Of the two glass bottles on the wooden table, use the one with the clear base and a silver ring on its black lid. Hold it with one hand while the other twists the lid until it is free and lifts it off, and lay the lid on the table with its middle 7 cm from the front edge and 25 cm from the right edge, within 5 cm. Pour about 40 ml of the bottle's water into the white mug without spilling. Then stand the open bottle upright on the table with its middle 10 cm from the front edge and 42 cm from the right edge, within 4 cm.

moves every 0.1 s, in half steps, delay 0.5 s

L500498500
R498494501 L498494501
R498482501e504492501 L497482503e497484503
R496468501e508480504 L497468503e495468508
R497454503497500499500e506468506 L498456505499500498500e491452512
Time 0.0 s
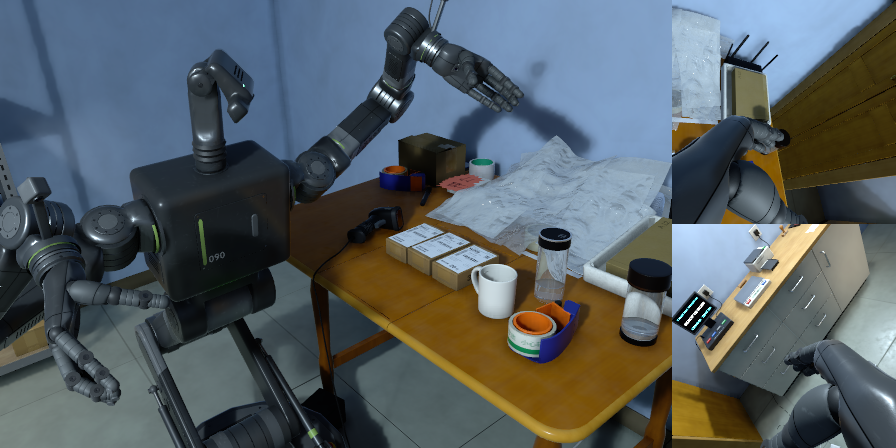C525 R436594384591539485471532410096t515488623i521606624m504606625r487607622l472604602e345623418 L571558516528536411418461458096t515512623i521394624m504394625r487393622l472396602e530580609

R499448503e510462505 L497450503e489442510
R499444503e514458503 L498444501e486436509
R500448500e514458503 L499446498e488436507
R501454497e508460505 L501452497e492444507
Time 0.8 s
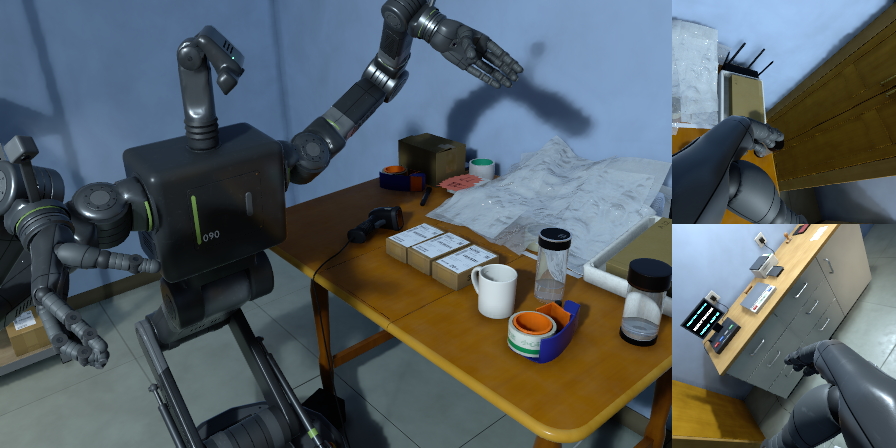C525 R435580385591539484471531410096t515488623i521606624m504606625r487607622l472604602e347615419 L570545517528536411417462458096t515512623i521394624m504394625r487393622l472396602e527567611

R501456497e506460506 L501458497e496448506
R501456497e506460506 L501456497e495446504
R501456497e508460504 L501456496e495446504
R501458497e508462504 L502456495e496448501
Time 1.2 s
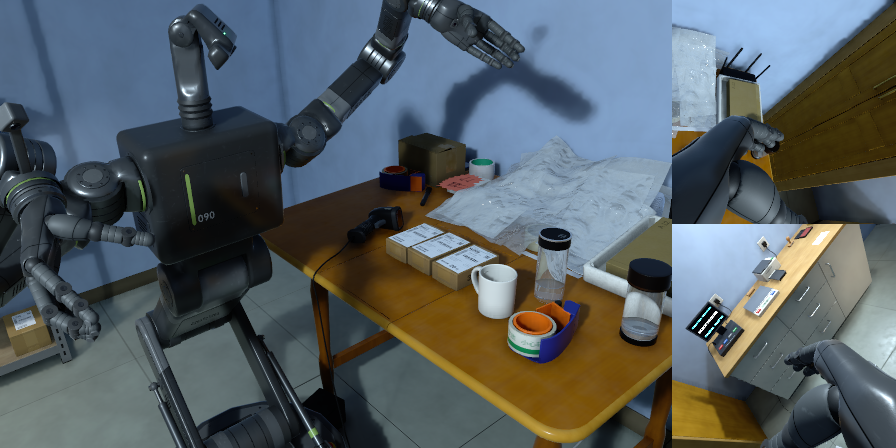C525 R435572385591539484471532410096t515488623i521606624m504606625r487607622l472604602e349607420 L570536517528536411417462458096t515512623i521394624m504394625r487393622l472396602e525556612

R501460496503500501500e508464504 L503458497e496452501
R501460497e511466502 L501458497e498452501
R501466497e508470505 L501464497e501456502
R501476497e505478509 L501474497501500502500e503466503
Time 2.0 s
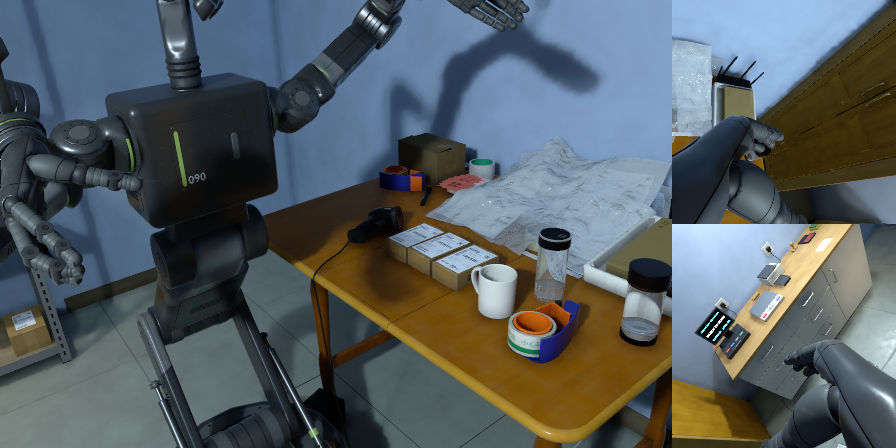C525 R436554385591539485471532410096t515488623i521606624m504606625r487607622l472604602e352591422 L571518517528536411418462458096t515512623i521394624m504394625r487393622l472396602e523535614

hold
hold
hold
Li501500500r500505501
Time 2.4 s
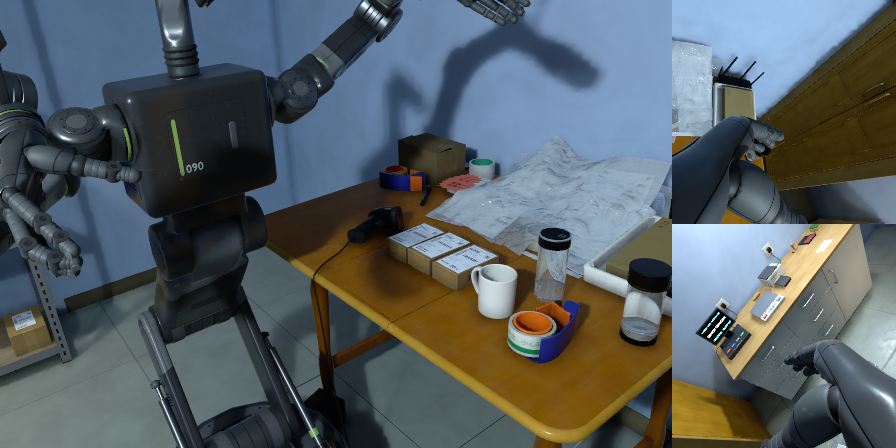C525 R436553384591539485471532410096t515488623i521606624m504606625r487607622l472604602e353589423 L571517516528536411418461458096t515512623i521394624m504394625r487393622l472396602e524531614

Lm501500500r500528499l501515506
Li502500500m502500500r501559478l505546502
Lr502557452l507562477
Lr503531449l505544453
Lr501506469l502515461
Ll500499480
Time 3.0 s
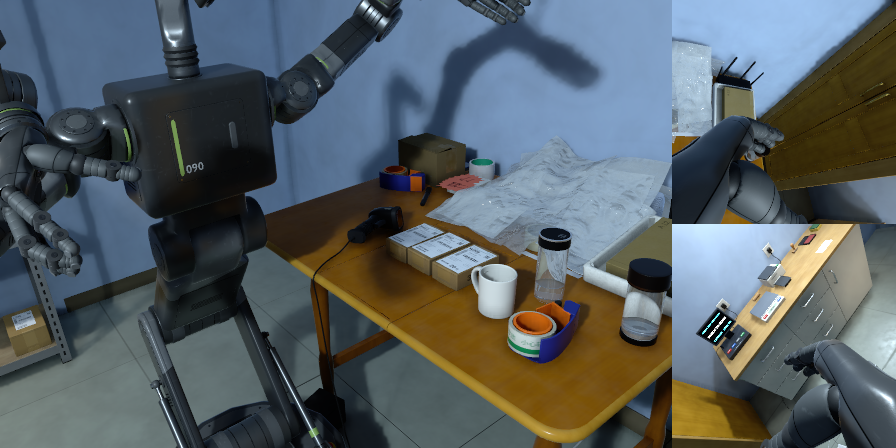C525 R436553384591539485471532410096t515488623i521606624m504606625r487607622l472604602e353589423 L571517516528536411418461458096t515512623i522395624m504394625r487397622l472396603e524530614

Ll501499495
L501502497502502499500t500496501i500507501m500504500l501500497
L506510498506504498500t500495501m500505500
L513526500511510496500t500496501m500505500
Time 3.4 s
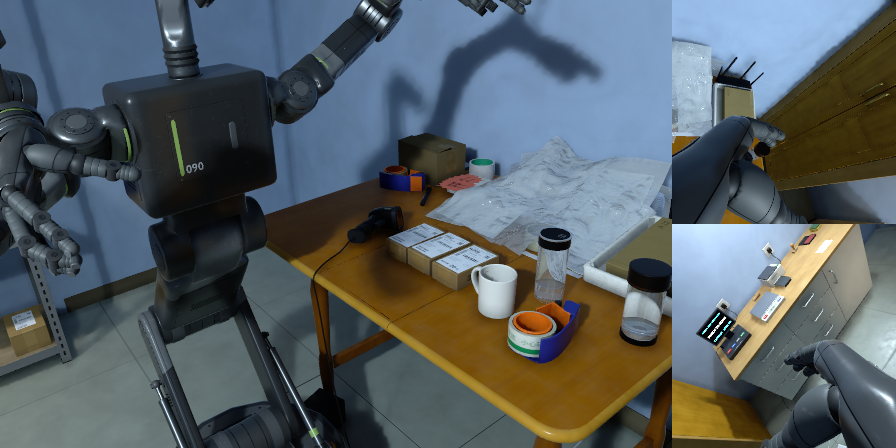C525 R436552384591539485471532410096t515488623i521606624m504606625r487607622l472604602e353589423 L571517516528536411418461458096t515512623i523395624m506394625r490460571l478463571e524530614

L522546501517516494500t500497501m500501500
L530566502524524491500t500491502i500503501m500503501r500500499l500500499
L539582501532530488500t500498500i501500500m501500500r501500500l501500500
L543590501536532487500t500496501i500503501m500503500r500500499
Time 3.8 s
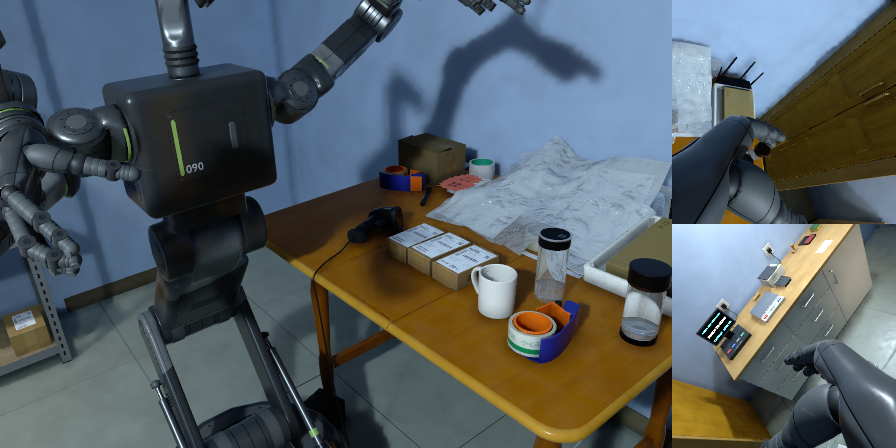C525 R436552384591539485471532410096t515488623i521606624m504606625r487607622l472604602e353589423 L571517516527537411417462459096t515510624i523399625m506396625r490460566l479461560e524530614

L542592500538532486500t500491501i500505501m500506500r500500497l500500498e525564493
L540594498538534488500t500486502i500507501m500508500l500500497e507532502
L540594498538534488500t500490501m500505500r500500497
L539592501538534486500t500510498i500494499m500496500r500500502l500500502
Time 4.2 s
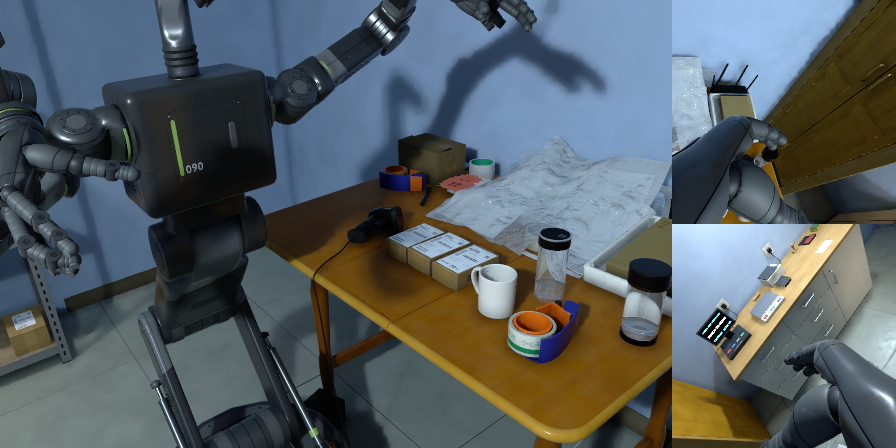C525 R436552384591539485471532410096t515488623i521606624m504606625r487607622l472604602e353589423 L575528517518548414411472466086t515503625i523403626m506400626r490460566l479461559e528539614

L539592501538534486500r500500502l500500502
L540594498538534486500r500500502
L539594496538532486500r500500502l500500501
L539596496538534486500
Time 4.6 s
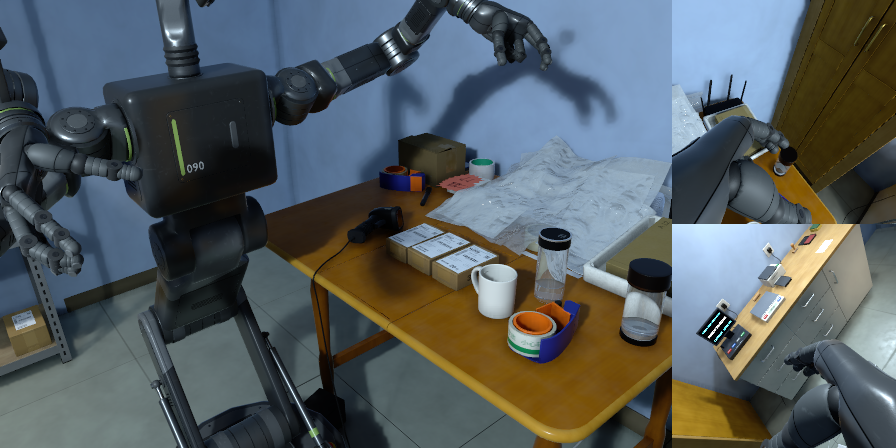C525 R436552384591539485471532410096t515488623i521606624m504606625r487607622l472604602e353589423 L584548517504568426402486483069t515492627i524409627m506407626r490460563l479461557e534552613

L537596497538534486500
L537594497538534486500
L537594497538534486500
L537596497536532487500
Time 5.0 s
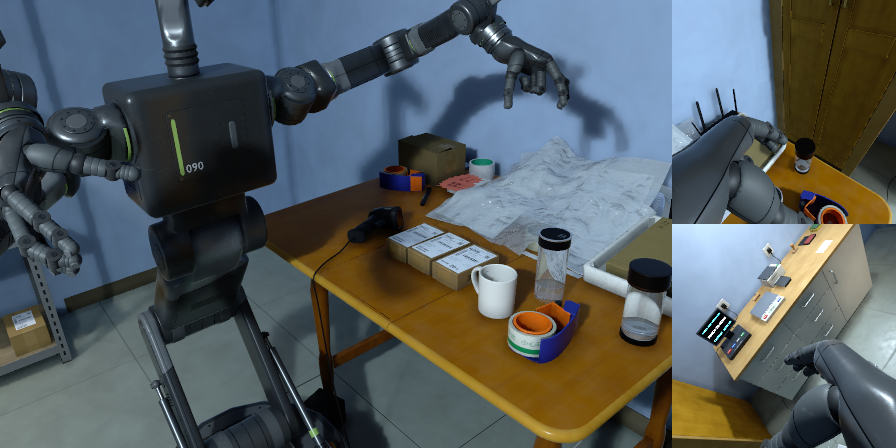C525 R436552384591539485471532410096t515488623i521606624m504606625r487607622l472604602e353589423 L592568518495584447400497505086t515504625i524402626m506402626r490460565l479461559e534553612

L538596499534530488500
L536588500529526487500
L534576500522520490500
L528560501514514493500
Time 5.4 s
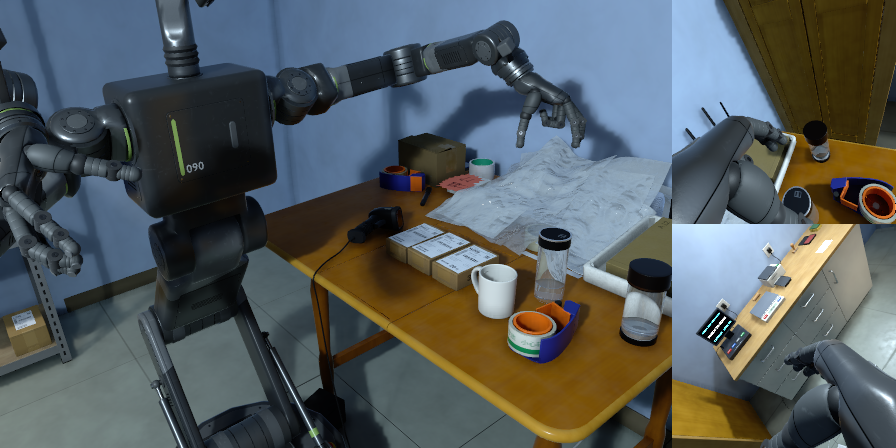C525 R436552384591539485471532410096t515488623i521606624m504606625r487607622l472604602e353589423 L600589519493596472404502529087t515504625i524402626m506402626r490460566l478461559e539560607

L520538501
L511520502
L504506501
L499500498500500500500
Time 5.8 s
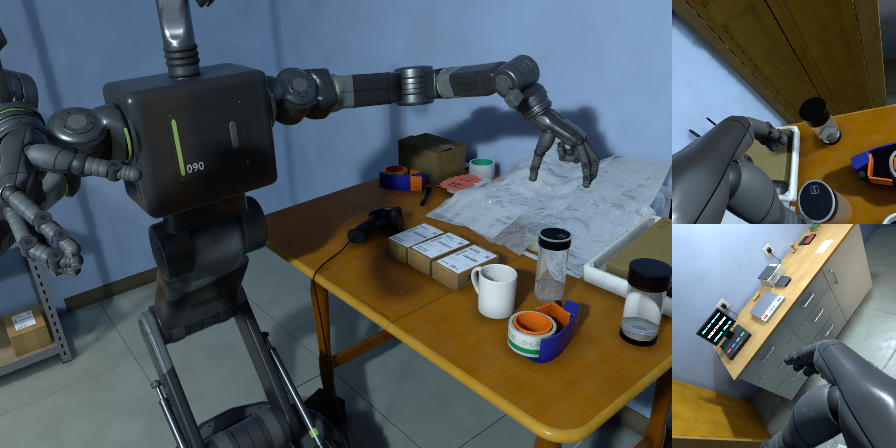C525 R436553384591539485471532410096t515488623i521606624m504606625r487607622l472604602e353589423 L608608519498600495413501548087t515504625i524402626m506402626r490460566l478461559e544571599

hold
hold
hold
hold
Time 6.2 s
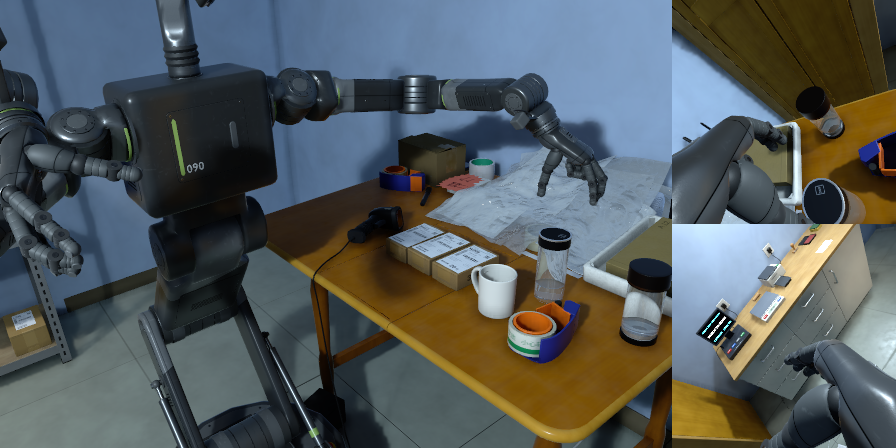C525 R436552384591539485471532410096t515488623i521606624m504606625r487607622l472604602e353589423 L612616520500600500415500552087t515504625i524402626m506402626r490460566l478461559e545576596

L496496501
L496494501
hold
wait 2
L498502501500508500500
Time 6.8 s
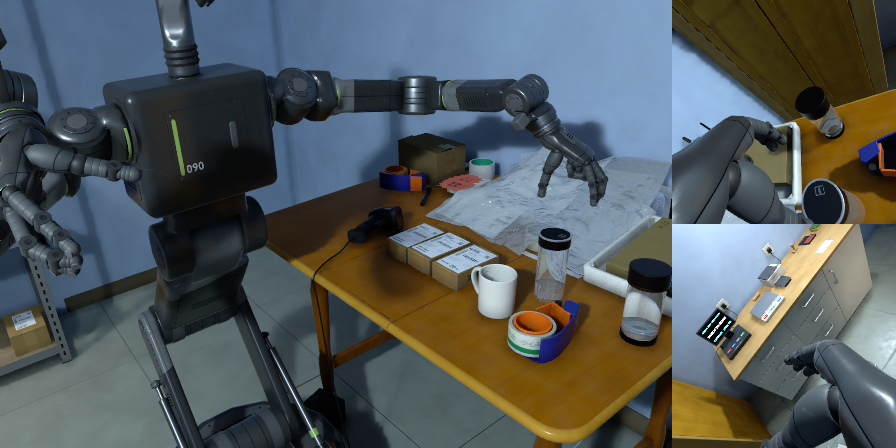C525 R436552384591539485471532410096t515488623i521606624m504606625r487607622l472604602e353589423 L612616520500600500415500552087t515504625i524402626m506402626r490460566l478461559e545576596

L496508501500520500500
L494518506500540500500
L493524509500556500500
L492530513499568498500
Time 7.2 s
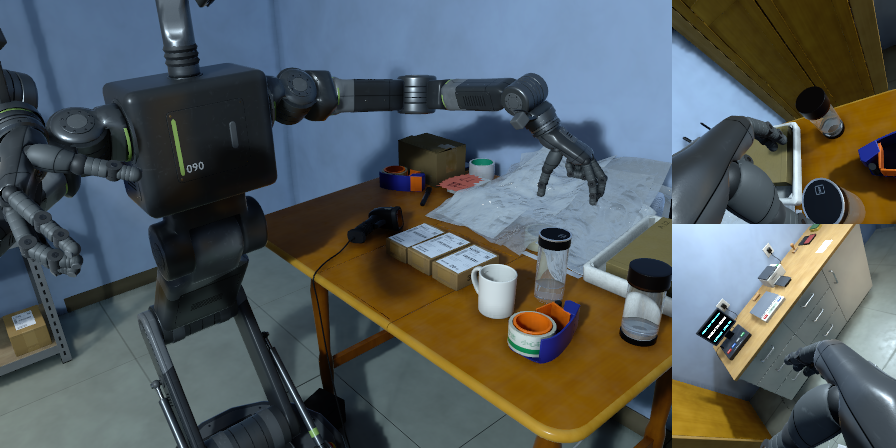C525 R436552384591539485471532410096t515488623i521606624m504606625r487607622l472604602e353589423 L612615520500600500415500552087t515504625i524402626m506402626r490460566l478461559e545576596

L491532512499572498500
L493534509499574498500
L494534506500576500500
L495534504500576500500
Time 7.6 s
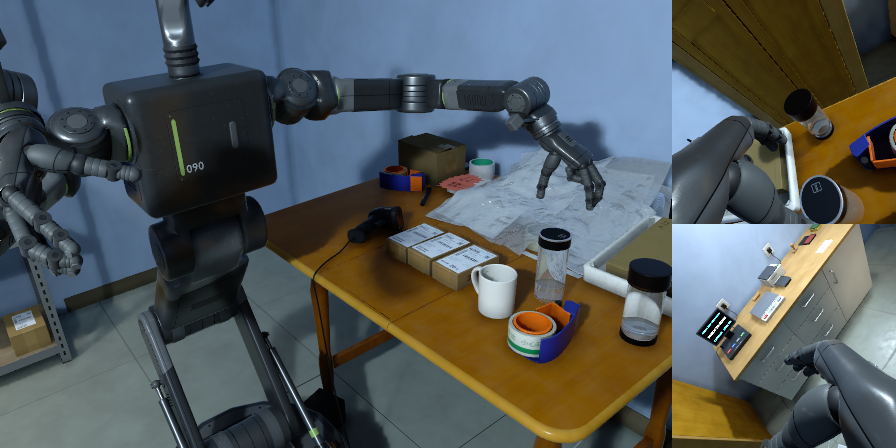C525 R436553384591539485471532410096t515488623i521606624m504606625r487607622l472604602e353589423 L611618521499600500427500568087t515504625i523402626m506402626r490460566l478461559e544575597

L496532501502574499500
L496534501501564497500
L497536499499554498500
L497538499500536500500
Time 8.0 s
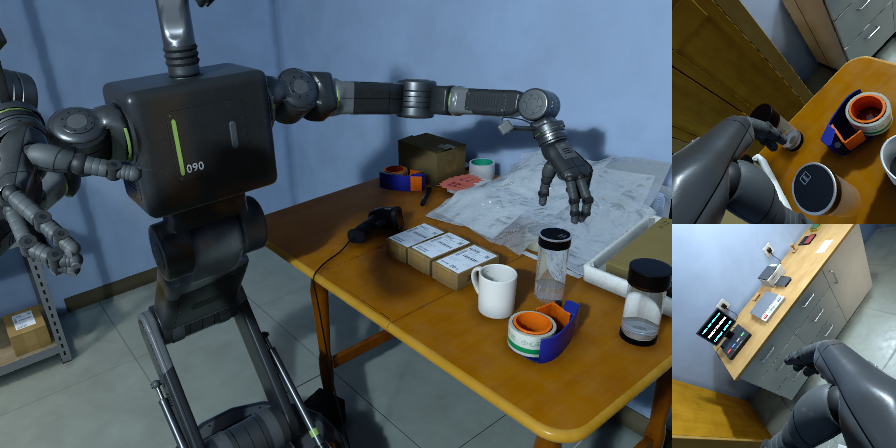C525 R436552384591539485471532410096t515488623i521606624m504606625r487607622l472604602e353589423 L610625523500600499468501595087t515504625i523402626m506402626r490460566l478461559e544578596

L497540499502520499500
L496532501
L498520501
L499508503
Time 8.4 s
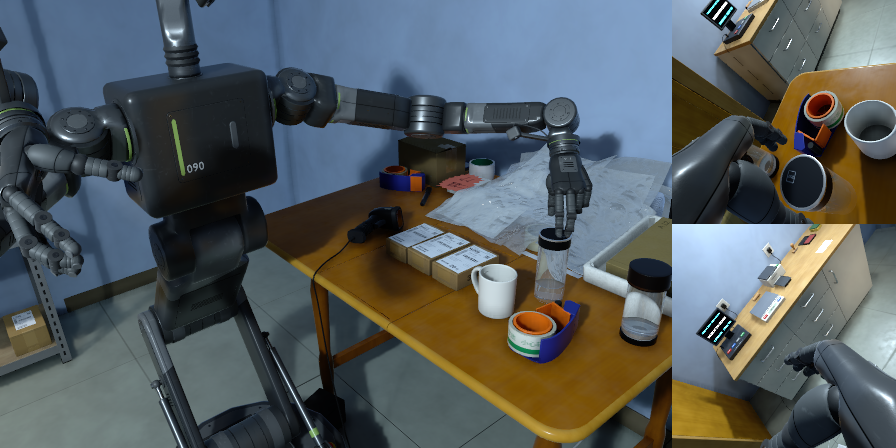C525 R436553384591539485471532410096t515488623i521606624m504606625r487607622l472604602e353589423 L609633523500600499516501599087t515504625i523402626m506402626r490460566l478461559e548586582

hold
hold
hold
L497496499t500496500i500503500m500504500
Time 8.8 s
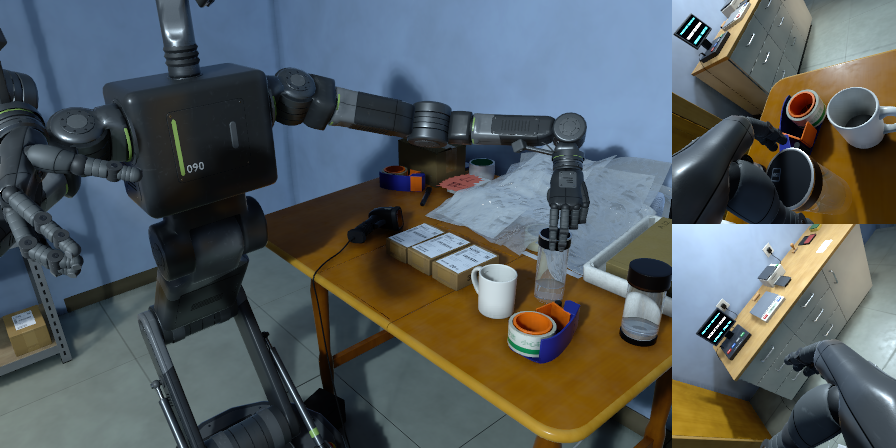C525 R436553384591539485471532410096t515488623i521606624m504606625r487607622l472604602e353589423 L609640523500600499529501596087t515504625i523402626m506402626r490460566l478461559e549589573

L496494499
Lt500496500i500503500m500504500
Lt500497500i500503500m500504500
Lt500497500i500503500m500504500
Lt500497500i500503500m500505500
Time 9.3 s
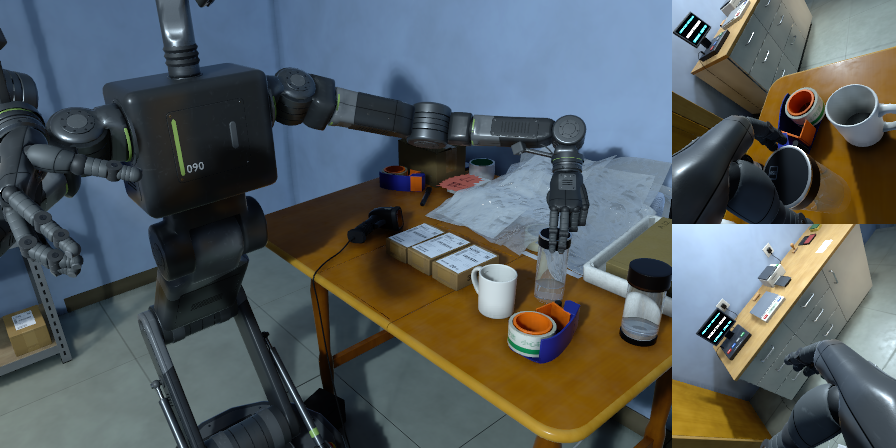C525 R436553384591539485471532410096t515488623i521606624m504606625r487607622l472604602e353589423 L609641523500600500528500596087t515504625i523402626m506402626r490460566l478461559e549589573

Lt500497500i500503500m500505500
Lt499497500i500503500m500505500
Lt499497500i500503500m500505500
Lt500497500i500503500m500505500
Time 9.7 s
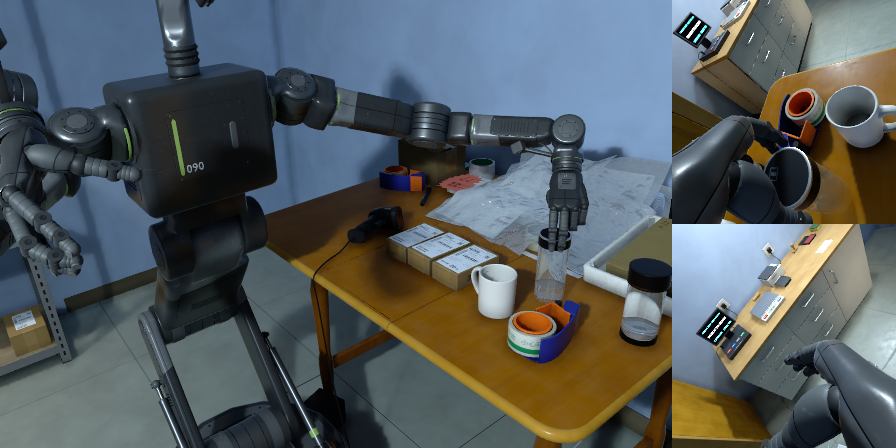C525 R436553384591539485471532410096t515488623i521606624m504606625r487607622l472604602e353589423 L609641523500600500528500596076t515499625i523407626m506408626r490460566l478461559e548589573

Lt500497500i500503500m500501500
Lt500497500i500503500
Lt500502500i500503500
Li500503500
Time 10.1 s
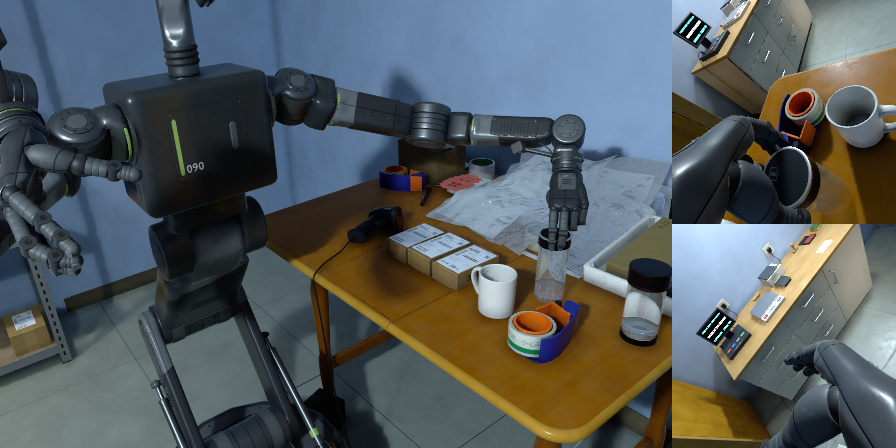C525 R436553384591539485471532410096t515488623i521606624m504606625r487607622l472604602e353589423 L609641523500600500528500596068t515495625i523411626m506414626r490460566l478461559e549589573

Li500503500
Li500499500
Lt501485499i500506499m500507498r500500498l501500499
Lt502470496i499513498m500515496r500500497l501500497
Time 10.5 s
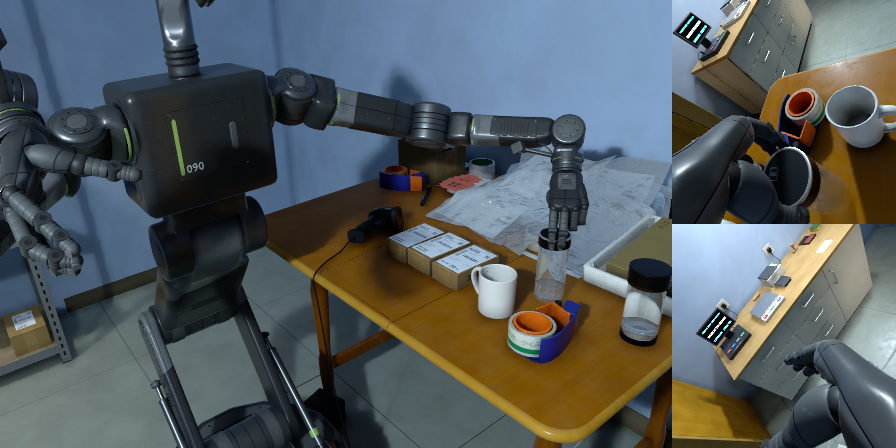C525 R436553384591539485471532410096t515488623i521606624m504606625r487607622l472604602e353589423 L609641523500600500528500596063t515493625i523414626m506415626r490460566l478461559e549589573

Lt503460491i499519497m500520495r500500497
Lt503462492i499519498r500500497l501500497
Lt503460490i498523497m500523495r500500497
R498504501t500505501i500495501m500495500r500495500l500497502 L497492499500502500500r500500497l500500498
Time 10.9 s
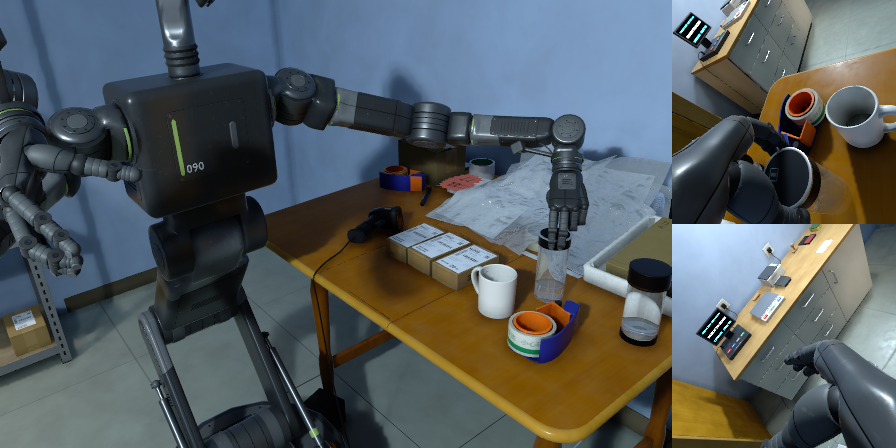C525 R436553384591539485471532410096t515488623i521606624m504606625r487607622l472604602e353589423 L609641523500600500528500596064t515494625i523415626m506416626r490460566l478461559e549589573

R503512501499498498500 L497484499500504500500r500500497l500500498
R513530500497496497500t500505501i500495501m500495500r500495500l500497502 L498470501500508500500
R522550501496492495500t500504501m500499500r500496500l500497502 L498450501500514500500t503458490i498521496m499521494r500499497l500499498
R530570500495490493500t500510502i500495501m500498500 L496432499500518500500
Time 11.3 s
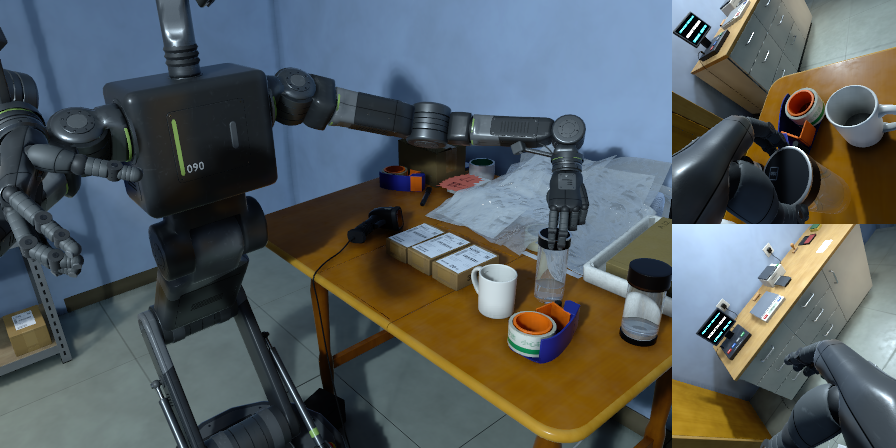C525 R436553384591539485471532410096t515488623i521606624m504606625r487607622l472604602e353589423 L609641523500600500528500596058t515490625i524417625m506417625r490460562l479461556e549589573

R536584500495488491500t500502500i499500500m500499500r500499500 L495422498500522500500
R541594502493486492500t500505501i500498500m500498500 L496418499500524500500r499499499l500499499
R542594504493486492500t500510501i500495501m500496500 L497418499500524500500
R544594510493486492500t500499500i500501500m500499500 L492422496500526500500
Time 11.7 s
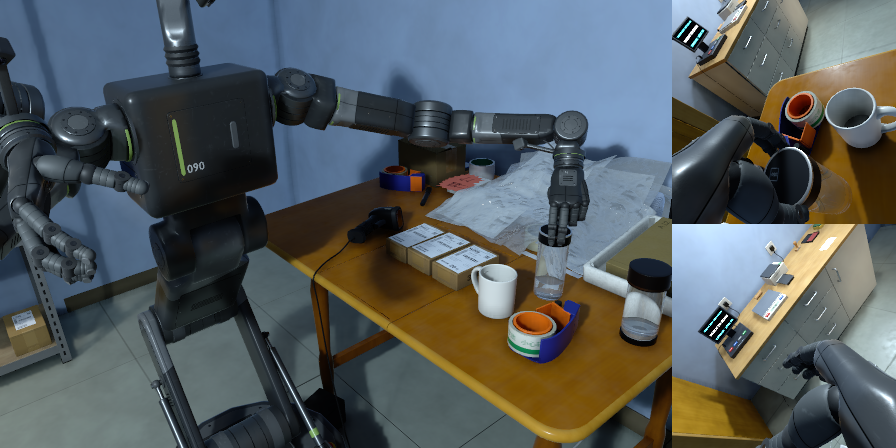C525 R438557384591538486473532409092t515494624i521600626m504601625r488601622l472601604e353591424 L609638523500600500532500595058t515491625i524418626m506418625r491460559l479461553e549588572

R545594513494488489500t500493498i500503499 L481430488500528500500r500498499l500499499
R545594520494488489500t500491498 L461442474500534500500
R546592526494486489500 L441458460502538499500e499506503
R547588530493486492500 L423474447502542499500e496520508
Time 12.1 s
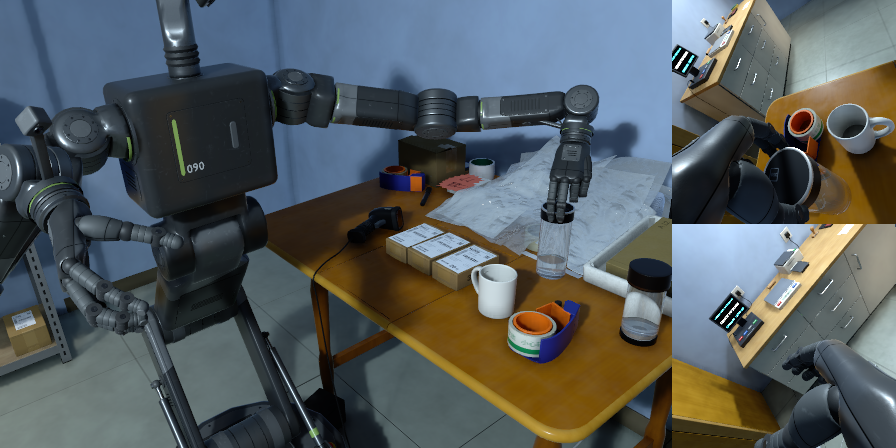C525 R447574385594533493483529406083t515500626i521597626m504599625r488599622l472598606e351603430 L609623523500600500547500589058t515491625i523418625m505419625r490459557l478459552e551581567

R548590532493486492500 L411486437500546500500e497522503
R549586535493486492500 L406492430498548501500e499512496
R547584541495486491500 L406500428499548503500e500500489
R548578551495486491500 L405500426501548502500e501490478
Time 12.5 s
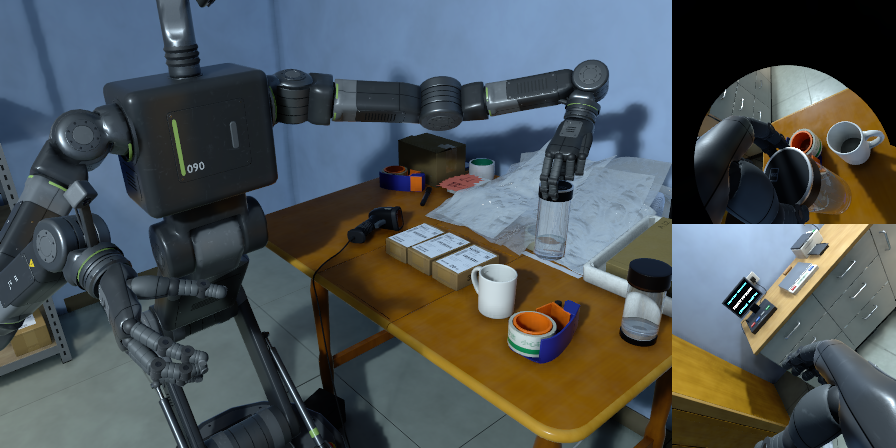C525 R457593388596526501494525403087t515496624i521598625m504598625r488599622l472598606e352617440 L605611519500600499564501576058t515491625i523418625m505419625r490457556l478458551e553574561

R546574558493488492500 L404502424501548502500e500488466
R546568562493488492500 L406500423498548501500e499490456
R547570564495488491500 L407502425498548501500t502458489e498488448
R547568566495488491500 L408502427499546503500e495486440
